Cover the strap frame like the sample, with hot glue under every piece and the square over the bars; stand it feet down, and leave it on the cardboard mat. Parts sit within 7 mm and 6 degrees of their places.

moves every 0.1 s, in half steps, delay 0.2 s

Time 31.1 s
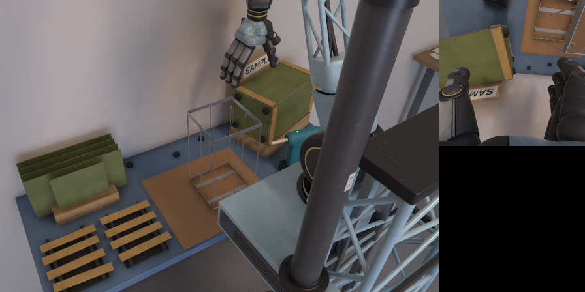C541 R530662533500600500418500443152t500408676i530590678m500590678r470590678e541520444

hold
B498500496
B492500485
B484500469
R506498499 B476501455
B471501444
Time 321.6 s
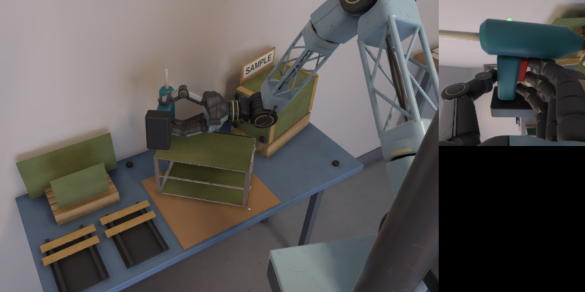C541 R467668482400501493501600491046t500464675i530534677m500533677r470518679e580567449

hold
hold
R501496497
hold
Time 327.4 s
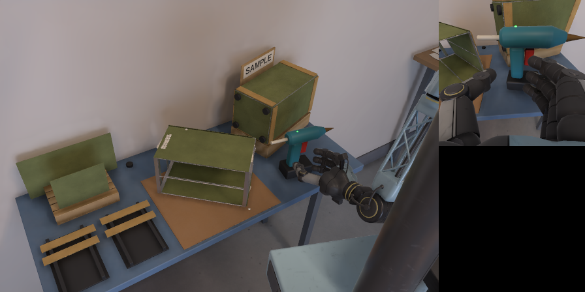C541 R576714480449528581586512550049t500462676i530533678m500534678r470534679e643583445

R459448481476474495500t500504498i500496499m500496499r500497499
R449444479478472495500t500502500i500498500m500498500r500499500
R440442479481470493500t500504500i500499500m500499500r500498500
R435442477481470493500t500506499i500498500m500498500r500497500
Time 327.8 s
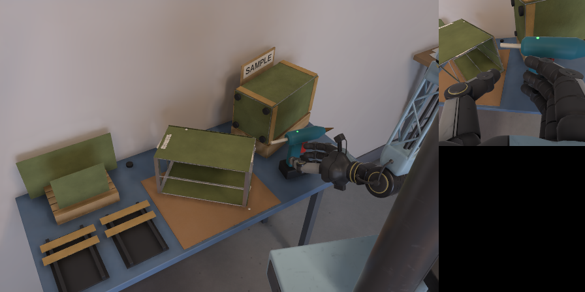C541 R567703475436542565576520562040t500467675i530530678m500531678r470530678e632558434

R423440475482468489500t500500501i500501500m500499500r500501500
R406438472483462486500t500498500i500501500r500501500e432414428
R395440471482460484500i500501500e433428434
R390448471485460482500
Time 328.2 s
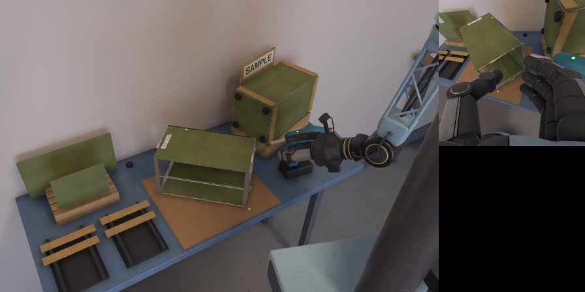C541 R554692470428552546564524573035t500471675i530529678m500529678r470528678e621543423

R386456470487460482500
R387468472490462483500
R399480475493466484500
R407488478494470483500
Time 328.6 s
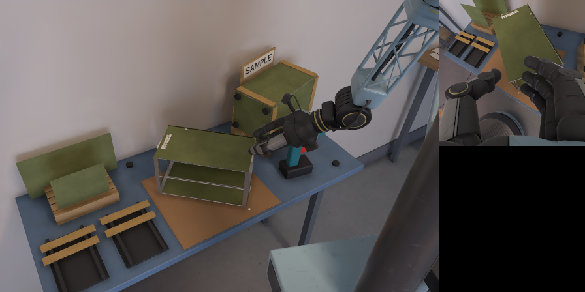C541 R530681462427566518544526586038t500468676i530530678m500529678r470530678e606530411

R406492477494470483500
R403500474496470482500e440508512
R397510472498470481500e450518525
R395514473498470481500e442524531
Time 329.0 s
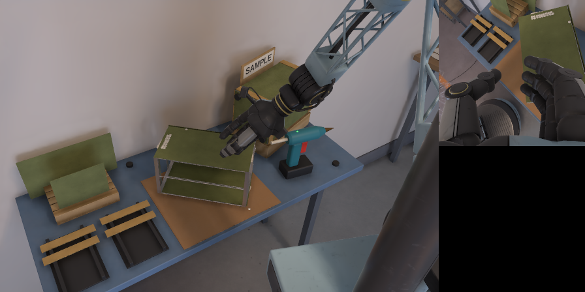C541 R509678457434575498526525593038t500468676i530530678m500529678r470530678e591528410

R390522471500470480500e428530535
R386530466502470479500e417536535
R385536464502470479500e409544537
R382542463504470479500e400554536
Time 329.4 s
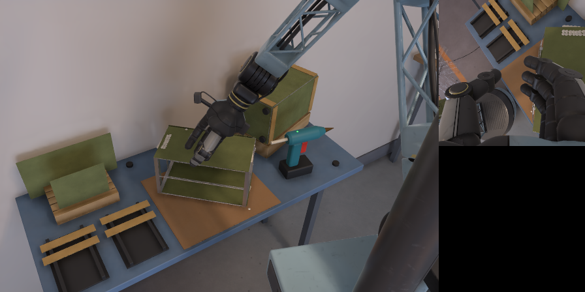C541 R483683449450585482505524597038t500468676i530530678m500529678r470530678e573535418

R379550460505470478500e396564536
R379554456505472478500e395574534
R383556454506472480500e397584534
R390558455507474481500e393582520
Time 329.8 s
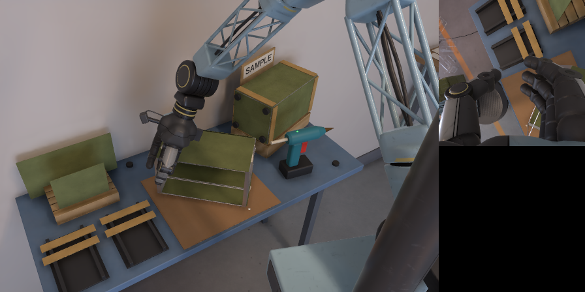C541 R458693440469592474486523596038t500468676i530530678m500529678r470530678e551549426

R398556458509478485500e387570494
R404552458509480487500e387562474
R408554456511480486500e386562462
R404556453512480488500
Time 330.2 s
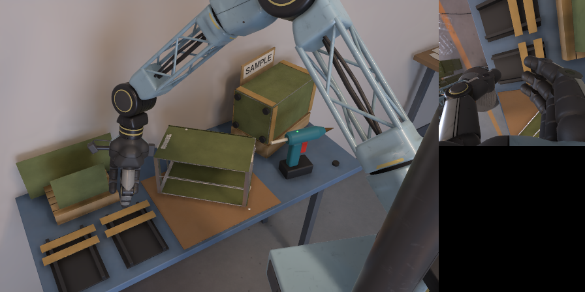C541 R435705431487596474472521594038t500468676i530530678m500529678r470530678e527566427

R403560450515480489500
R406558448518480492500
R414554451521480497500
R431548459525480502500
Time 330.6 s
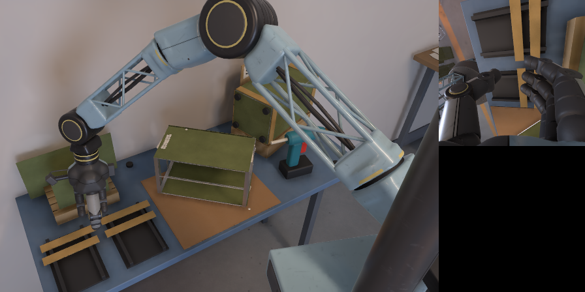C541 R417716422499598480461518590038t500468676i530530678m500529678r470530678e508578419

R450538468527482507500
R474518481519488507500
hold
hold
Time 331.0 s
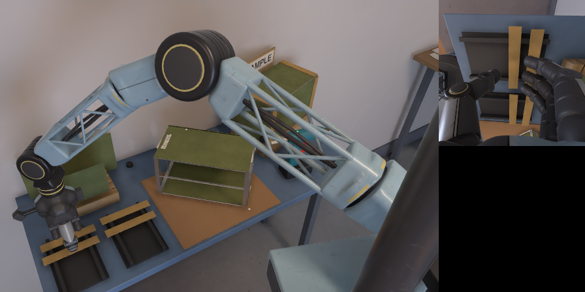C541 R401728412501600499447501585038t500468676i530530678m500529678r470530678e490587401

hold
R506524495
R511548491
R509548491
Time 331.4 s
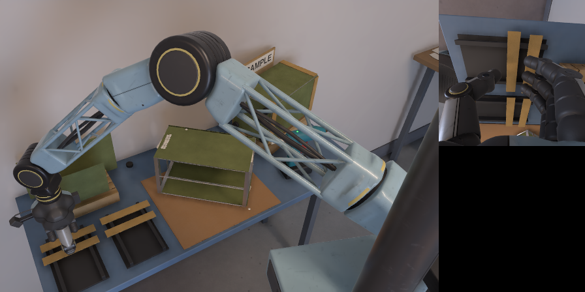C541 R400728412499600500447499585038t500468676i530530678m500529678r470530678e490587401

R505530496
R505514496
R505504491e501500502
R509500485e502494499
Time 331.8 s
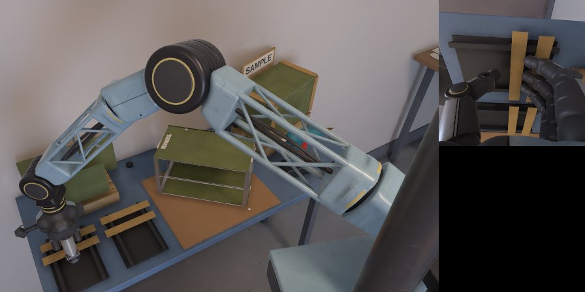C541 R402736411500600500447500585038t500468676i530530678m500529678r470530678e489590401

R509502487e500494496
R504506498m500501500e497504499
R495510509t500501500e495514504
R494512511t500505500e496516506
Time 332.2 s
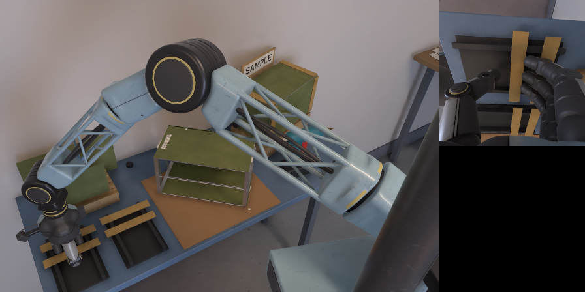C541 R403737408499600500447499585038t500468676i530530678m500529678r470530678e489590400

R496508506e498512505
R499502503e499506503
Rt500505500e500500500
hold
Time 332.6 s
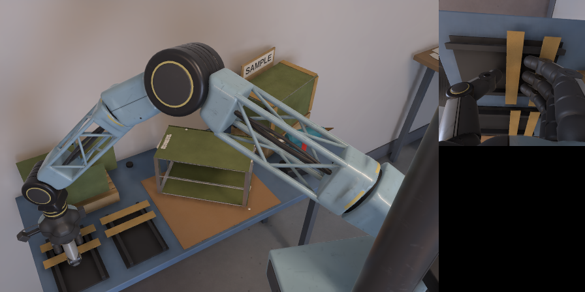C541 R402739410500600500447500585036t500471676i530530678m500530678r470530678e488592401

Rt500504500
Rt500504500
Rt500504500
Rt500504500
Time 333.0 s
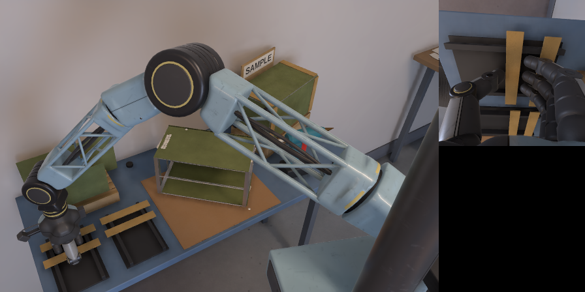C541 R402739410499600500447500585031t500476676i530530678m500530678r470530678e488592401

R500496500t500504500
R500478500t500504500
R503458501504500500500t500504500
R515442513521496504500t500504500
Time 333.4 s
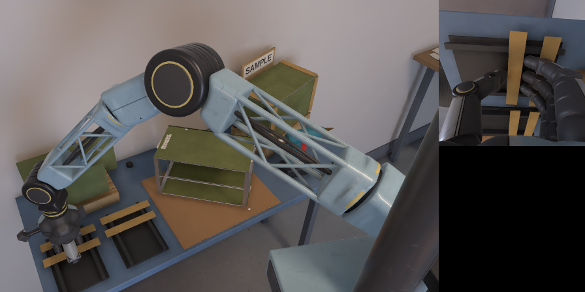C541 R402739410499600500447500585027t500480676i530530678m500530678r470530678e488592401

R528434527539490504500t500504500
R546426549546484499500t500504500
R564424574542478492500t500504500e519420430
R580416594535472480500t500504500e531432466
